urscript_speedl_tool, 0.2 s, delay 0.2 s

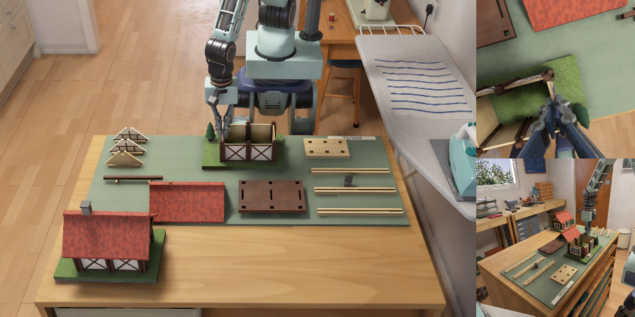R -50 963 1231, 0 100 -1, -100 0 1, 3. Base. Camera 1069, 0 66 75, 100 0 0

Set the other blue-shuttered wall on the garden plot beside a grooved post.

speedl(in_tool([0.001, 0.000, 0.012, 0.00, 0.00, 0.00]), a=5)
rq_move(255)
set_base([0.000, 0.000, 0.00])
